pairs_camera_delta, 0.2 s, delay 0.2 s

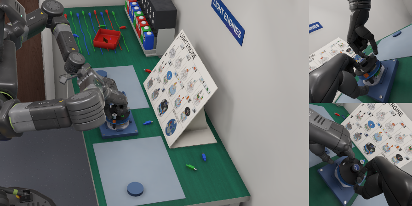R -151 43 1848, -5 79 61, 82 -32 48, 12, tips 15 28 124, 15 66 125, 6 43 71, -10 40 64, -22 40 56. L -171 12 1922, 39 87 29, -74 10 66, 28, tips 15 -17 125, 15 -77 125, 6 -44 75, -10 -40 66, -21 -39 60. Base. Camera 1246, 8 -79 -60

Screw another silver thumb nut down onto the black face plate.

R: position x=+2 y=+0 z=-1 rotation rx=+1.1 ry=-5.9 rz=-4.6 grip=+1 thumb thumb_x=+0 thumb_y=+0 thumb_z=+0 index index_x=+0 index_y=-1 index_z=+0 middle middle_x=+0 middle_y=+0 middle_z=+2 ring ring_x=+0 ring_y=+0 ring_z=+2 little little_x=+1 little_y=-1 little_z=+3 | L: position x=+0 y=+2 z=+2 rotation rx=+0.2 ry=-0.4 rz=+0.4 grip=-2 thumb thumb_x=+0 thumb_y=+0 thumb_z=+0 index index_x=+1 index_y=+5 index_z=+0 middle middle_x=+0 middle_y=+0 middle_z=+0 ring ring_x=+0 ring_y=+0 ring_z=+0 little little_x=+0 little_y=+0 little_z=+0 | base forward=+0 left=+0 turn_left=+0.0
